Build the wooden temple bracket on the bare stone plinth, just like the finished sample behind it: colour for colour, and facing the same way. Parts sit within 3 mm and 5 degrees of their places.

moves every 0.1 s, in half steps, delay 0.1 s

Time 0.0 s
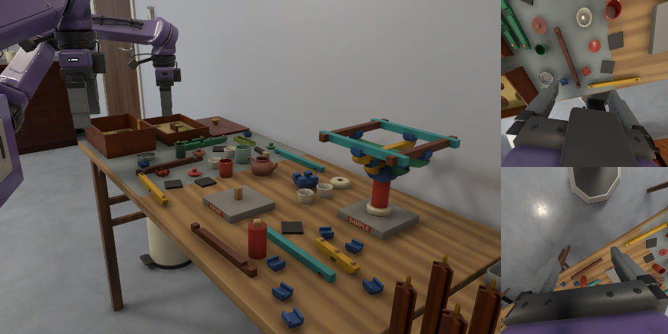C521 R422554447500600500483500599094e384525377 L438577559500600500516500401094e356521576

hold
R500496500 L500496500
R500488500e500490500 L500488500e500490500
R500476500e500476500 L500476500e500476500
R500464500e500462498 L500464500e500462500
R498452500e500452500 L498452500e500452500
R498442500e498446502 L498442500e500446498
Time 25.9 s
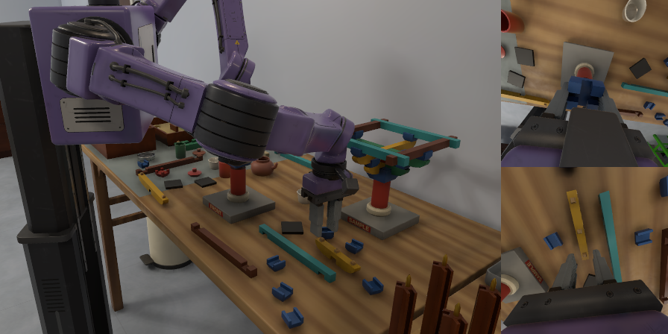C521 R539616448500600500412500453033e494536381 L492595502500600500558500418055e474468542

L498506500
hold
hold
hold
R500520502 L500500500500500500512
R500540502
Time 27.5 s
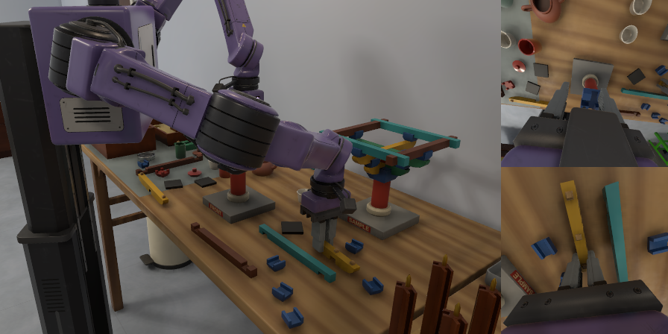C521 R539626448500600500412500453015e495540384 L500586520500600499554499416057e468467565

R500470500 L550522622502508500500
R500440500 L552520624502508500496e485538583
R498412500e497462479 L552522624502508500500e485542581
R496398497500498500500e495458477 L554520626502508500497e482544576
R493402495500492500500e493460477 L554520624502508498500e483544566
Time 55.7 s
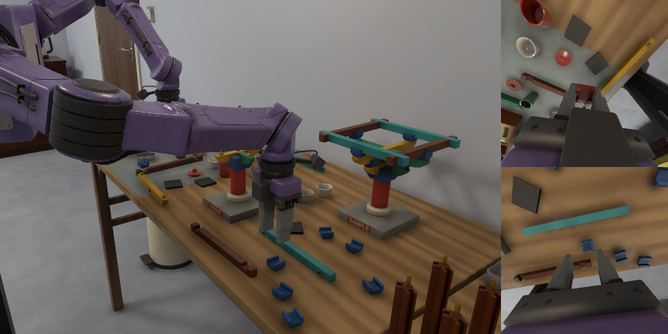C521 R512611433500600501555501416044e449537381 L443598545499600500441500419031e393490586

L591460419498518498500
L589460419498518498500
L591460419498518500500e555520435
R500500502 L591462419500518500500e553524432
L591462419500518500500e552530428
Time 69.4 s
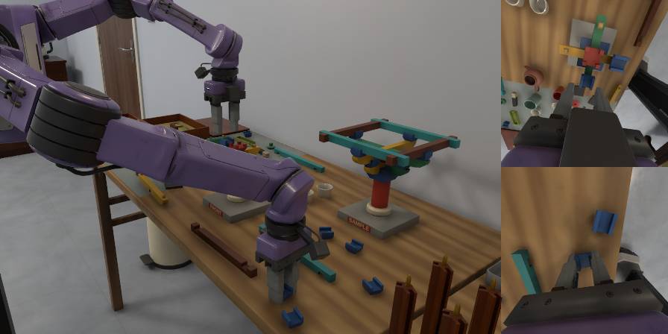C521 R514627409500600500427500432027e445536376 L483579518500600501423501436039e414495560

L465526610498456500500
R500494502 L465528612500454502497
R500472500 L463528610500454502500e462494561
R500444500 L465526610502454502500e460498559
R500416500 L463528612500454500500
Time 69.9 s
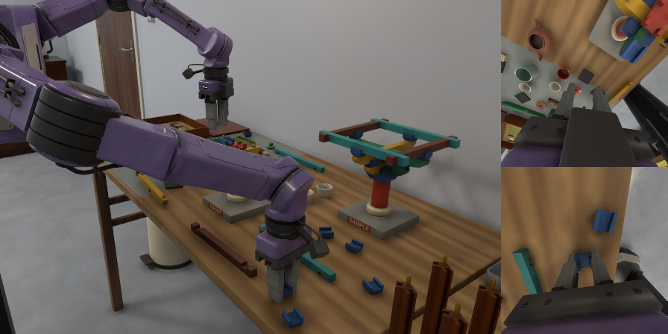C521 R514625410500600500427500431027e445536376 L476583540500600500446500416036e407493572

R497404508 L465528612500454500500
R497404522500494500500 L465528612500454500500
R494414542500486502500e499478496 L465528612502454500500
R493432566500474502500e509488509 L465528612502456500500
R491450584500464502500e519496523 L465528612500456500500
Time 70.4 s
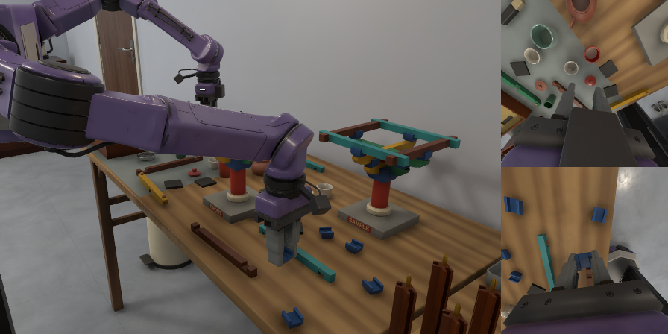C521 R513606412501600500429500429027e443529372 L468589564500600500478500402036e398493584

R489462599500456500500 L465528610500454500500
R486468607500454500500 L465528612500454500497e465516538
R485472611500454500500 L463528610500454500500e465520536
R488472609500456500500 L463528612500454500500e467524534
R488472609500456500500 L465528610500454500500e472524529
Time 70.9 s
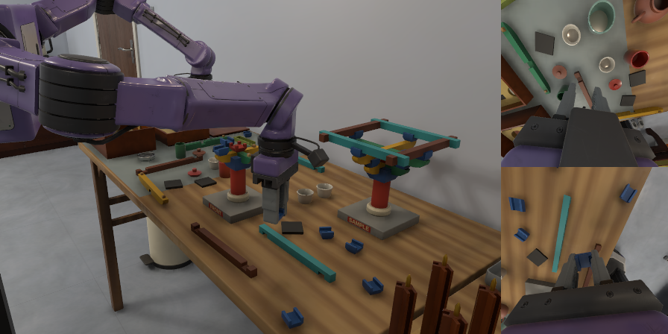C521 R511597433500600500454500411027e449528379 L461596588500600500512500401033e390496592

R488472609500456500500 L465530612502454502500e477524523
R488472609502456500500 L465530610502454500500e479526521
R488472609502456500500 L466532606502456500500e483530520
R488472609502454500500 L470544593500462500500
R485470611500454500500 L476556574500468500500
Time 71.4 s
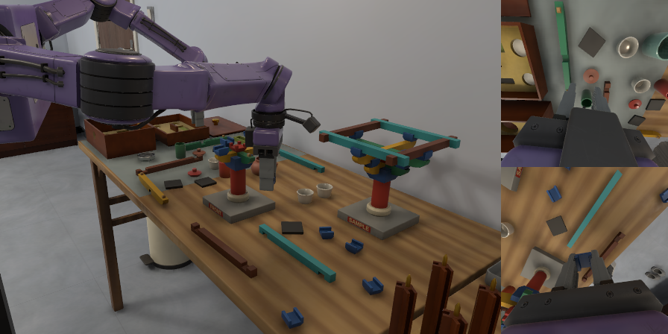C521 R508591457500600500486500401027e456527392 L453602613500600500545500411033e384502598

R487472611500454500500 L486568549500480500500
R488472609500456498500e519494583 L493566525
R488472609500456498500e516500591 L499546510
R486472609502456500500e512500594 L500522502
R486470609500456500500e504498595
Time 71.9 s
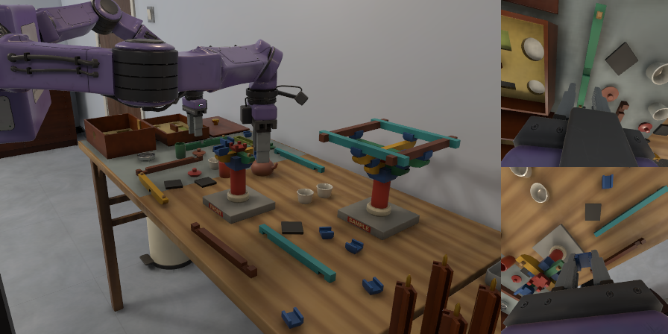C521 R506585481500600500520500402027e461526410 L450615623500600499558500419033e386511599

R486472607500456500500
R486476603500456498500
R490488591502460498500
R493510568502472498500 L500500500
R497528540502484500500
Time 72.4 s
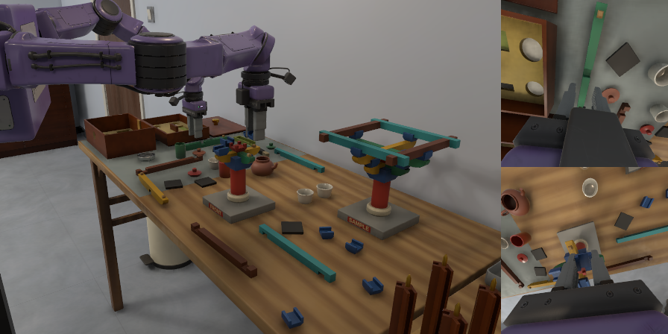C521 R502580506500600500553500415027e460525435 L450616623500600500558500419033e387511599

R498532516
R499518504
hold
hold
hold
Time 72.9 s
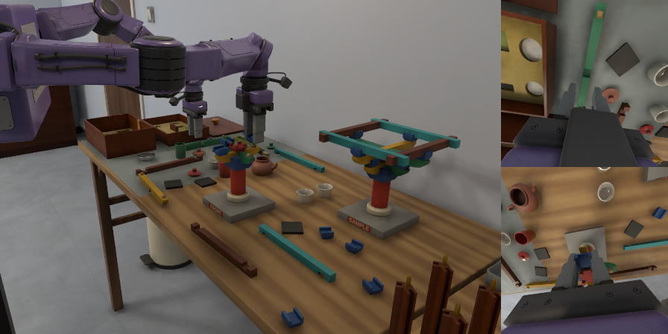C521 R502584509500600500557500418027e459526437 L450616623500600500558500418033e386511599

R500500500
R502502500
R502506500
R502510500e498514502
R500514500
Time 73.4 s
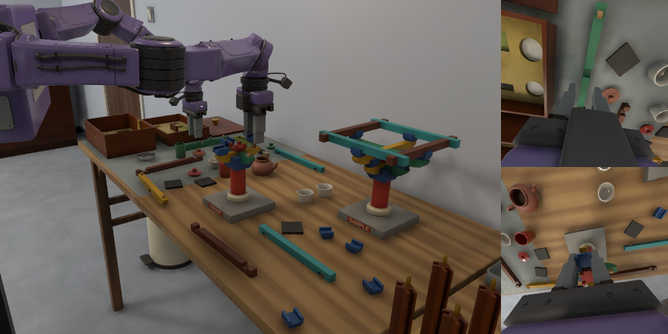C521 R502585510500600500557500418027e459527437 L450616623500600500558500418033e386511599

R500514500
R500514500
hold
hold
hold
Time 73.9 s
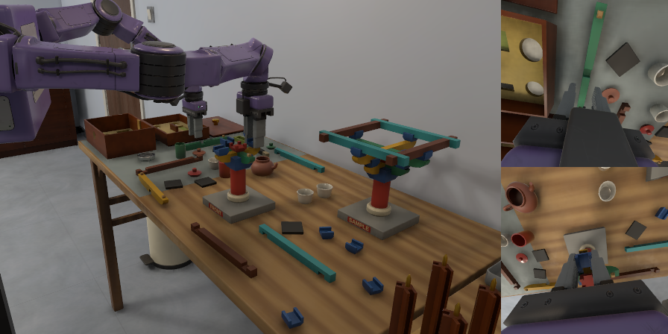C521 R502587510500600500557500418027e459529438 L450616623500600500558500418033e386511599

R500500500500500500512 L498518498
L498536498
L499550496
R500494500 L500548498
R500472498 L500532498
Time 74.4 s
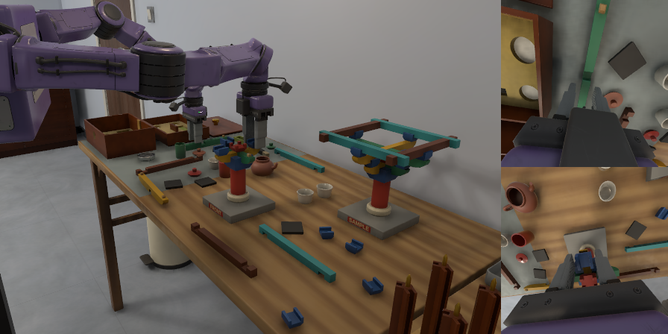C521 R502587510500600500557500418039e459529438 L450622623500600500558500418033e388514598

R501448492 L500516500500498500475
R503446462500502500500 L500502500
R506464426500504500500
R512494391498506500500e512500393
R517514375500508500500e507514384
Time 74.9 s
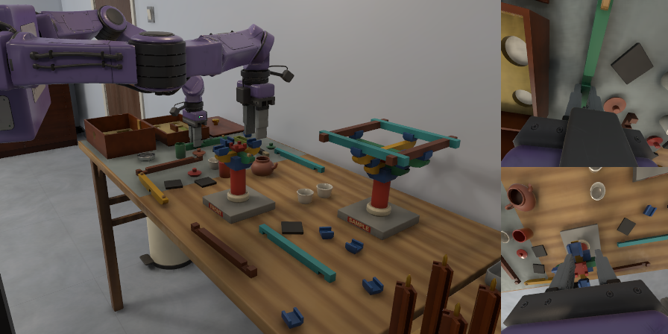C521 R503579502500600500556500417039e461525432 L450625623500600500559500419015e389517598

R517528369500508500500e498520381
R515532369500508502503e491520388 L500494500
R513530371500506502500 L500470500
R513530371498506502500 L500442500
R513530369498508500500 L501412496e468444510
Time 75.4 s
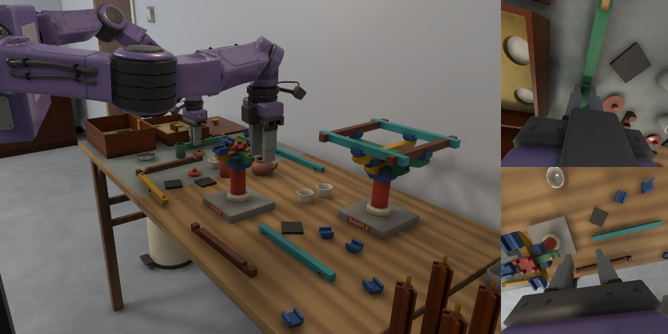C521 R507585475500600500551500414042e460528407 L450622623500600500559500419015e389516598

R515532369500508500500 L499398492500502500500
R513532369500508500500e463514412 L499400478500510500500
R515530371500508500500e462514422 L501412464500518500500
R515530371 L503432448500530500500
R517530371500508500500 L504448436500538502500
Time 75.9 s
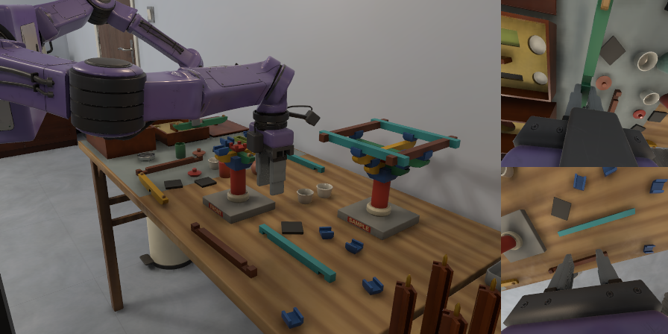C521 R510591446500600500546500411042e453530387 L450602619501600500553500415015e382503599

R515532369 L504460426500546502500
R515532371500508500503 L505464418500548502500e491476495
R515532371500508500500 L505466416500548500500
R515530371498508500500 L505466416500546500500
R515532371498508500500e468506466 L505466416500546500500
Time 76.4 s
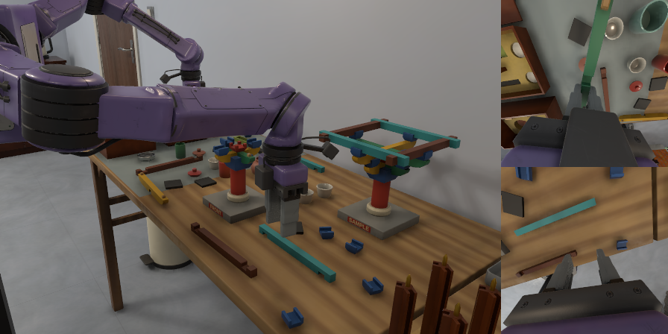C521 R514599415500600500541500409045e443530372 L451593600500600500518500402015e379495598

R515538375498508500500 L505468416500548500500
R512556393500506500500 L505468416498548500500
R509572416500504500500 L505466416498548500500
R505580448 L505468416500546502500
R503572474 L505468416500546500500e512486487
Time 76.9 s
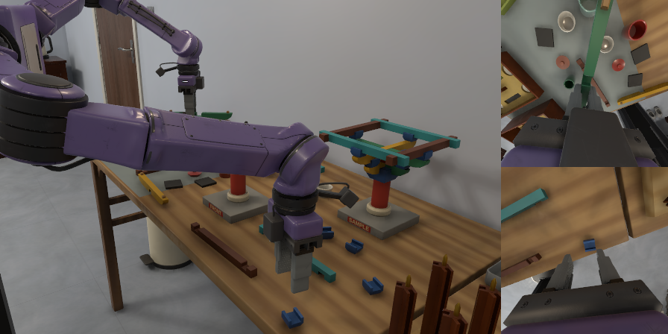C521 R516610394500600500537500407045e439532368 L452586584500600500486500401015e379491596

R501548492 L505468416500546500500
R500524498 L505466416498546500500
L505466418498548500500
L505466416500548500500
L503468416500548500500e521488479
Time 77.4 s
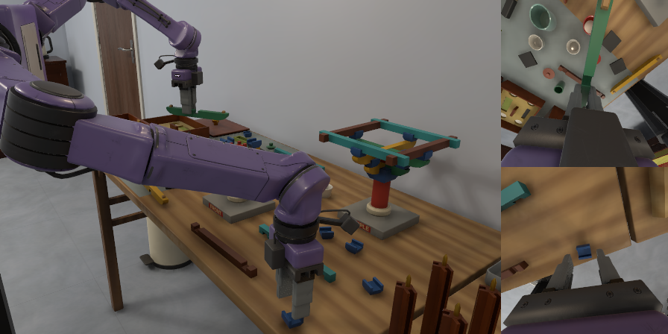C521 R516618392500600500537500407045e440535370 L453579565500600500452500412015e382487592

L505468418500544500500e521490479
L503472430498538500500e518494482
L503478444498532500500e516494484
L500486466500520500500e511498491
Le507500495
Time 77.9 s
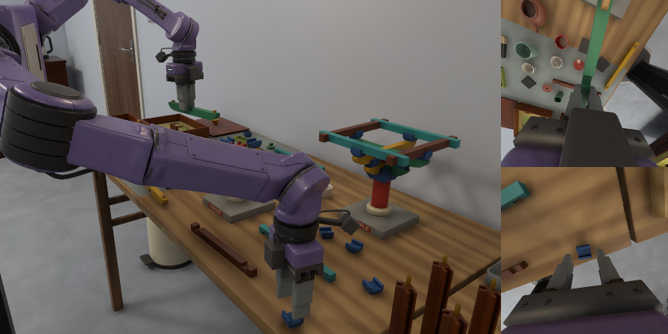C521 R516618392500600500537500407045e440535370 L454573550500600500428500431015e386484587

L501498496500502500500
hold
hold
R502516500 L500500502
R502534502
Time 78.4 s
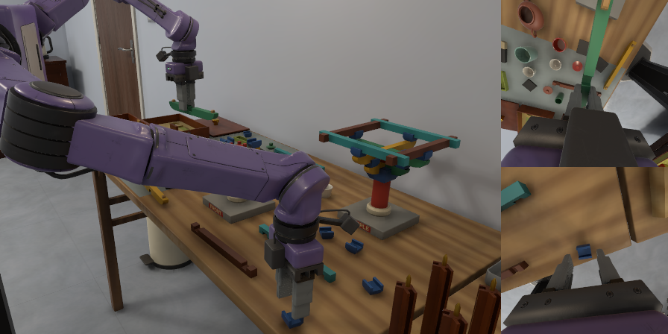C521 R516618392500600500537500407045e440535370 L454573549500600500426500432015e387484587

R502548502
R500546502
R500530500
hold
hold
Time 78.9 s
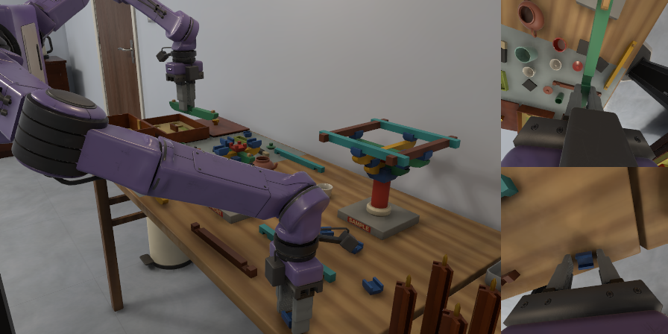C521 R517626392500600500537500407045e442538373 L454573549500600500427500432015e387484587

R500500500
R500500500500500500473
hold
hold
hold
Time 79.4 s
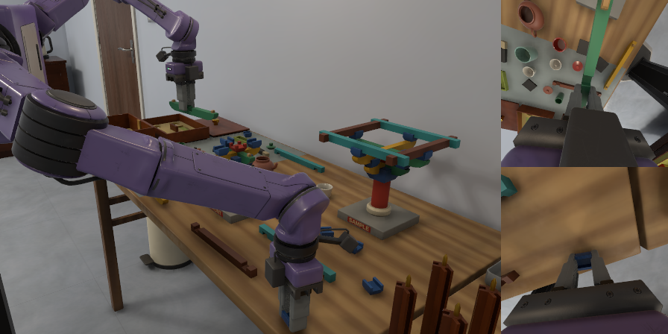C521 R517626392500600500537500407027e442538373 L454573549500600500427500432015e387484587

R500496500e494504497
R500472500e493496491
R500442500e488484482
R500412502
R497398510
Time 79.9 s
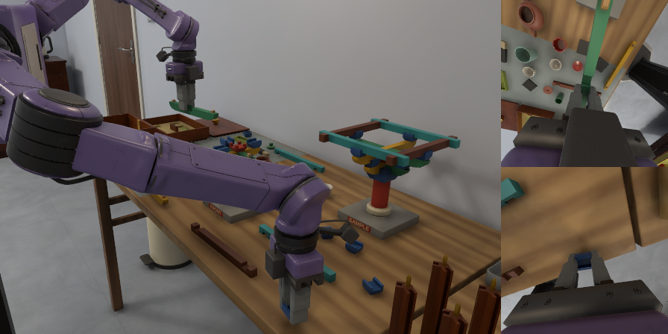C521 R517618392500600500537500407027e440536370 L454573549500600500427500432015e387484587

R494398531500498500500
R488408559500496502500
R484428591500494502500
R479446612500492502500
R477460626500492500500e525500525
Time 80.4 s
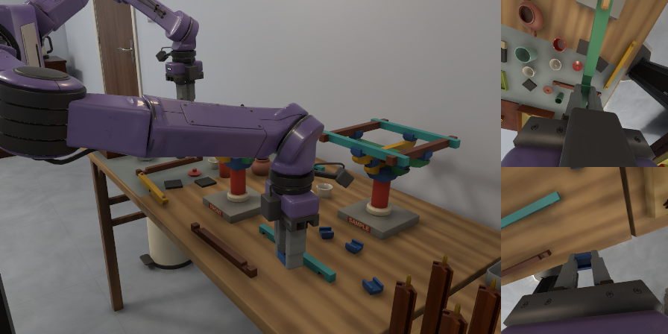C521 R514600406500600500540500408027e440530369 L454573549500600500427500432015e387484587

R477466630500492500500e528506532
R477466630500492500500
R477466630500492500500
R477466630502490500500
R477468630502490500500
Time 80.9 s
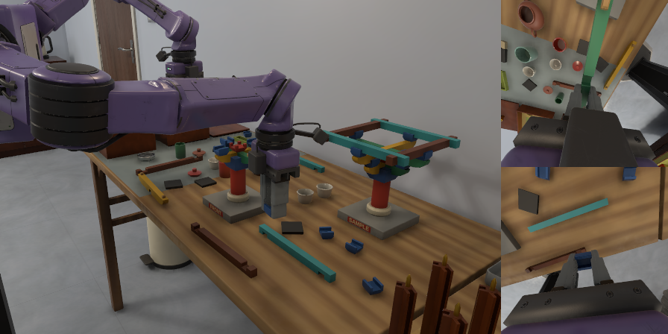C521 R510593431500600499545499411027e446530375 L454573549500600500427500432015e387484587

R477466630502490500500e542498566
R477466630500492500500
R477466630500492500500
R477466630500492500500
R477466630500492500500e533488589
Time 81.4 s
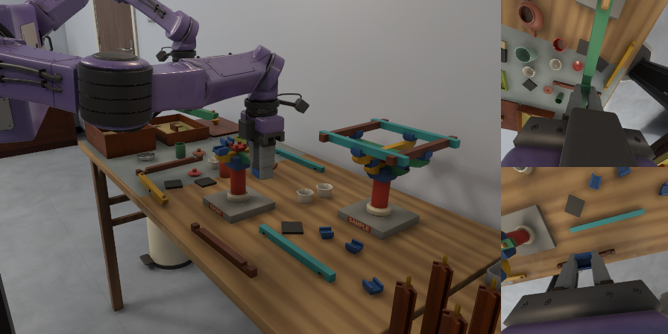C521 R504585463500600500551500414027e457528394 L454573549500600500427500432015e387484587

R477466630500492500500e528490594
R477470628502492500500e525492602
R478478620502492500500e517488597
R484502591e508504574
R489526555500496498500
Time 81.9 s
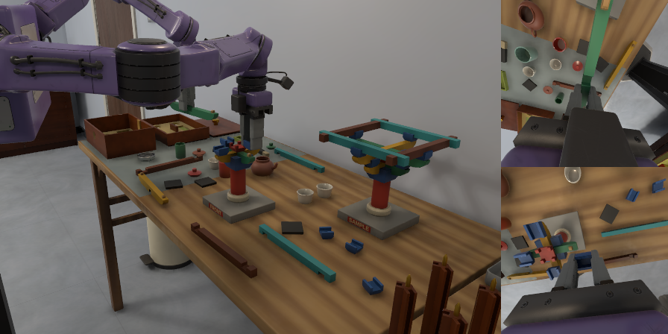C521 R500580487500600500556500417027e461526411 L454573549500600500427500432015e387485587

R495532524
hold
hold
hold
hold
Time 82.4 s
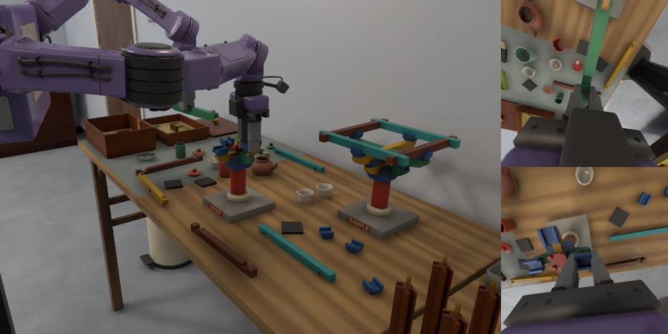C521 R499584492500600500557500418027e461528417 L454573549500600500427500432015e387484587

hold
R500502498
R500504498
R500508498
R500512500
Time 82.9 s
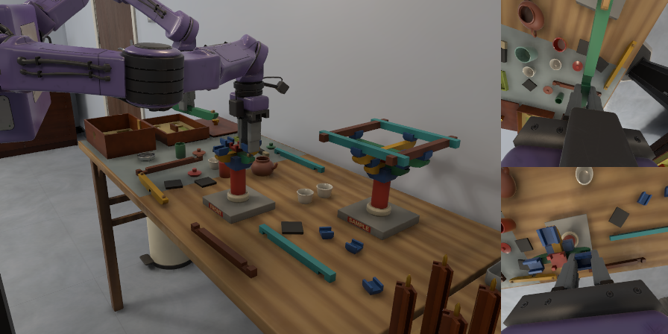C521 R499584492500600500557500418027e461528417 L454573549500600500427500432015e387484587

R500514500
R500514502
hold
R500504500
hold
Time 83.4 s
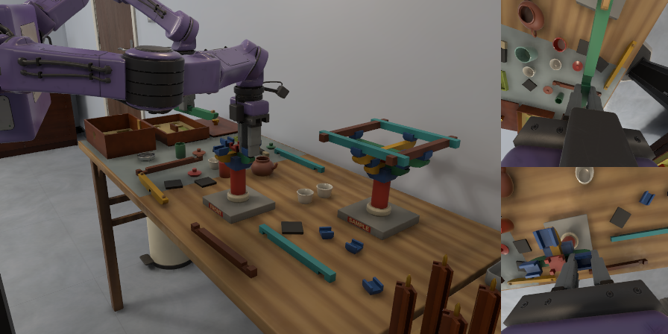C521 R499587492500600500557500418027e461529417 L454573549500600500427500432015e387484587

hold
R498500500500500500512
hold
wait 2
R500488500
R500462498
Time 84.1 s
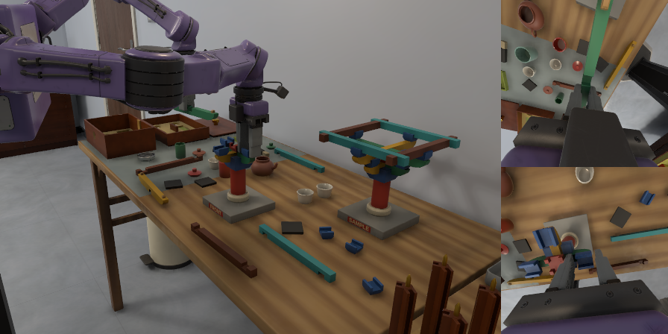C521 R499587492500600500557500418039e461529417 L454573549500600500427500432015e387484587

R489444494500496500500
R465450487500484500500e500480472
R436476477500470502500e496494453
R417504469500460502500e492514440
R406522463500454502497
